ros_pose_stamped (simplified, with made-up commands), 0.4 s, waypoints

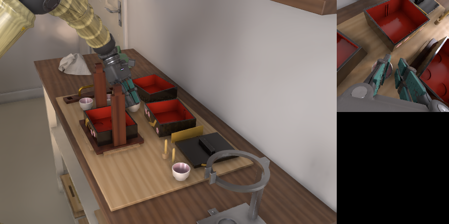R 694 165 922, 36 -40 -84, -74 -68 0, 22. Base. Camera 524 -967 1517, 23 84 -49, 97 -25 4
pose: {position: {x: 0.6944, y: 0.1654, z: 0.9215}, orientation: {x: 0.879, y: -0.386, z: 0.255, w: 0.113}}
gripper: {position: 0.0220}
base: {forward: 0.0000, left: 0.0000, turn_left: 0.000}

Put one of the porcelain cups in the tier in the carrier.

pose: {position: {x: 0.6941, y: 0.1654, z: 0.9218}, orientation: {x: 0.880, y: -0.386, z: 0.255, w: 0.112}}
gripper: {position: 0.0000}
